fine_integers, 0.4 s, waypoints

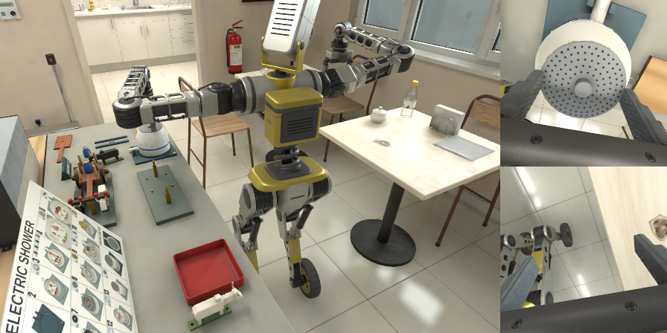R 287 -404 241, 0 0 -100, 0 -100 0, 110. L 311 461 133, 0 0 -100, 98 19 0, 89. Base. Camera -966 478 697, 79 -28 -54, -34 -94 -1
28738,-40371,24117,-31413,-9,7,11000,31103,46114,13285,19931,24251,9,8910,0,0,0

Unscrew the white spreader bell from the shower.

28667,-40468,24201,-31414,-19,-5,11000,31033,46127,13240,28678,12780,1,3528,-39,-7,2
